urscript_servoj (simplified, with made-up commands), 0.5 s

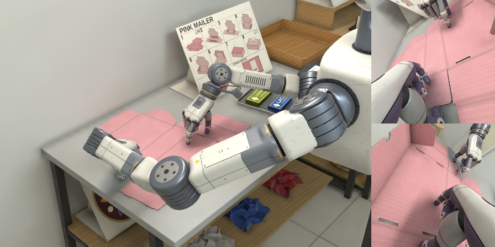R joints 39 20 -43 86 63 -74 -41, 544 -33 16, 2 0 -100, 18 98 1, 51, tips 11 1 124, 13 91 125, 6 44 73, -10 41 65, -21 39 59. L joints 54 37 -58 58 105 -63 -74, 627 218 0, 4 -14 -99, -24 96 -14, 29, tips 15 -17 107, 16 -77 108, 6 -44 75, -10 -40 66, -21 -39 60. Torso joints 671. Base. Camera -240 1121 967, 49 -68 -54, -81 -59 0
right: servoj([0.6873, 0.3448, -0.7486, 1.4924, 1.1066, -1.2913, -0.7222])
right: rq_move(118)
right: set_thumb([0.011, 0.001, 0.124])
right: set_index([0.013, 0.091, 0.125])
right: set_middle([0.006, 0.044, 0.073])
right: set_ring([-0.010, 0.041, 0.065])
right: set_little([-0.021, 0.039, 0.059])
left: servoj([0.9361, 0.6383, -1.0115, 1.0079, 1.8367, -1.1082, -1.3002])
left: rq_move(178)
left: set_thumb([0.015, -0.017, 0.107])
left: set_index([0.016, -0.077, 0.108])
left: set_middle([0.006, -0.044, 0.075])
left: set_ring([-0.010, -0.040, 0.066])
left: set_little([-0.021, -0.039, 0.060])
set_torso([0.671])
set_base([0.000, 0.000, 0.0000])

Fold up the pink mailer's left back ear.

right: servoj([0.6652, 0.3400, -0.7560, 1.4458, 1.1109, -1.2705, -0.7583])
right: set_thumb([0.015, 0.001, 0.125])
right: set_index([0.015, 0.093, 0.126])
right: set_middle([0.006, 0.044, 0.072])
right: set_ring([-0.010, 0.041, 0.064])
left: servoj([0.9643, 0.6435, -1.0120, 1.0539, 1.8202, -1.1240, -1.2333])
left: rq_move(177)
left: set_thumb([0.016, -0.016, 0.107])
left: set_little([-0.021, -0.039, 0.059])
set_torso([0.669])
set_base([0.000, 0.000, -0.0001])
